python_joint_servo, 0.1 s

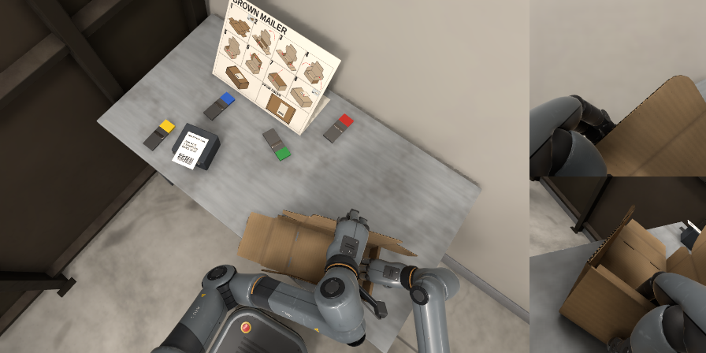R joints 30 36 -27 97 79 -88 -60, 531 -124 828, 0 0 -100, -17 99 0, 3, tips 17 45 120, 25 64 124, 6 65 123, -14 67 120. L joints 43 12 -37 119 -8 -112 51, 550 32 1080, 27 5 -96, -95 -13 -28, 40, tips 17 -18 123, 26 -75 124, 6 -75 124, -13 -40 67. Torso joints 629. Base. Camera 360 163 1827, 28 14 -95, 49 -87 1
right.servo_j([0.532, 0.622, -0.463, 1.690, 1.385, -1.537, -1.043])
right.gripper.move(0.003)
right.move_thumb(0.017, 0.045, 0.120)
right.move_index(0.025, 0.064, 0.124)
right.move_middle(0.006, 0.065, 0.123)
right.move_ring(-0.014, 0.067, 0.120)
left.servo_j([0.749, 0.206, -0.650, 2.077, -0.131, -1.958, 0.897])
left.gripper.move(0.040)
left.move_thumb(0.017, -0.018, 0.123)
left.move_index(0.026, -0.075, 0.124)
left.move_middle(0.006, -0.075, 0.124)
left.move_ring(-0.013, -0.040, 0.067)
torso.move(0.629)
base.move(0.000, 0.000, 0.000)

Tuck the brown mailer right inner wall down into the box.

right.servo_j([0.517, 0.630, -0.456, 1.708, 1.381, -1.530, -1.028])
right.gripper.move(0.000)
right.move_thumb(0.021, 0.068, 0.108)
right.move_index(0.023, 0.046, 0.117)
right.move_middle(0.006, 0.054, 0.118)
right.move_ring(-0.014, 0.064, 0.119)
left.servo_j([0.751, 0.205, -0.649, 2.074, -0.122, -1.946, 0.890])
left.gripper.move(0.039)
left.move_thumb(0.017, -0.019, 0.123)
left.move_index(0.026, -0.074, 0.125)
left.move_middle(0.006, -0.074, 0.124)
